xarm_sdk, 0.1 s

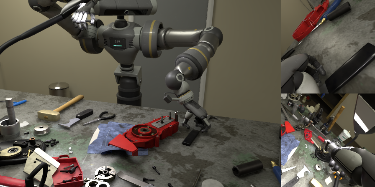R 536 -3 341, 0 0 -100, 100 0 0, 0, tips 54 80 67, 19 67 88, 4 71 93, -11 66 89, -26 58 76. L 626 455 6, 0 0 -100, -25 -97 0, 27, tips 13 -12 90, 14 -67 91, 5 -37 62, -8 -34 56, -18 -32 50. Camera 1464 483 445, -90 -26 -34, -28 96 1
right.set_servo_cartesian([535.5, -2.5, 341.1, -179.9, 0.0, 90.0])
right.set_gripper_position(0)
right.move_thumb(53.6, 80.1, 67.3)
right.move_index(19.1, 67.4, 88.4)
right.move_middle(4.0, 71.1, 93.3)
right.move_ring(-11.3, 66.2, 89.2)
right.move_little(-26.3, 57.6, 76.3)
left.set_servo_cartesian([625.8, 455.3, 6.1, 179.9, 0.0, -14.4])
left.set_gripper_position(286)
left.move_thumb(13.3, -12.2, 90.2)
left.move_index(13.5, -67.1, 90.9)
left.move_middle(5.2, -36.9, 62.4)
left.move_ring(-8.5, -33.5, 55.6)
left.move_little(-18.2, -32.4, 50.1)

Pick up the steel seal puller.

right.set_servo_cartesian([535.4, -2.6, 341.2, -179.9, 0.0, 90.0])
right.move_thumb(53.7, 80.0, 67.3)
right.move_index(18.9, 67.7, 88.7)
right.move_middle(4.1, 70.9, 93.3)
right.move_ring(-11.3, 66.1, 89.1)
right.move_little(-26.5, 57.8, 76.9)
left.set_servo_cartesian([625.7, 455.3, 0.0, 179.9, 0.0, -14.4])
left.set_gripper_position(284)
left.move_thumb(13.2, -12.1, 90.2)
left.move_index(13.5, -67.2, 91.0)
left.move_middle(5.2, -37.0, 62.4)
left.move_ring(-8.5, -33.6, 55.8)
left.move_little(-18.1, -32.3, 50.1)
